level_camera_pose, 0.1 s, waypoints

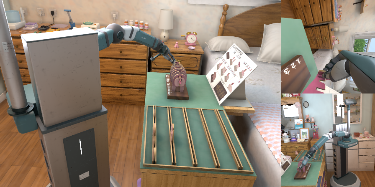R 250 574 1494, 67 74 -1, 8 -5 100, 1, tips 14 39 125, 21 54 126, 5 56 125. Base. Camera 706, 2 49 87, 100 -3 0
R562644623567574499508495600001t500500500i500500500m500500500 B500500500

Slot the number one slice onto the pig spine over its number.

R562644623567574499507495600000t500499500i500501500m500501500
